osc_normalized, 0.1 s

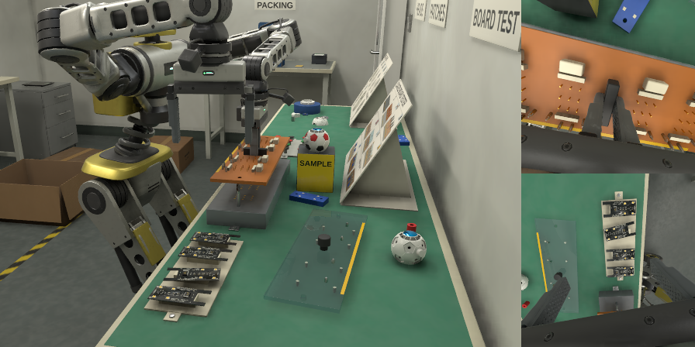R 460 -460 1079, 0 0 -100, -93 -36 0, 110. L 361 -42 927, 0 0 -100, 20 -98 0, 14. Base. Camera 834 -1162 1291, -36 87 -33, 93 38 0

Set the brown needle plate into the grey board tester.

[0.000, 0.000, 0.000, 0.000, 0.000, 0.000, -1.00, -0.005, -0.004, -0.006, 0.000, 0.000, 0.000, 0.85, 0.000, 0.000, 0.000]
